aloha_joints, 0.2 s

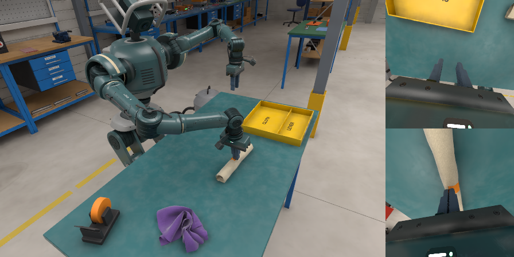R joints 74 18 -86 68 -97 74 -37, 548 -44 50, 2 20 -98, -100 6 -1, 2. L joints 126 68 -124 120 -79 83 45, 380 301 203, 1 0 -100, -5 -100 0, 32. Torso joints 418. Base. Camera 846 -793 693, -48 70 -53, 84 54 -5
[2.196, 1.183, -2.166, 2.097, -1.382, 1.447, 0.784, 0.29, 1.292, 0.306, -1.500, 1.186, -1.694, 1.290, -0.648, 0.01, 0.418, 0.000, 0.000, 0.000]

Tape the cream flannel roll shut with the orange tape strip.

[2.196, 1.183, -2.166, 2.097, -1.381, 1.447, 0.784, 0.29, 1.288, 0.304, -1.502, 1.180, -1.695, 1.286, -0.652, 0.03, 0.418, 0.000, 0.000, 0.000]
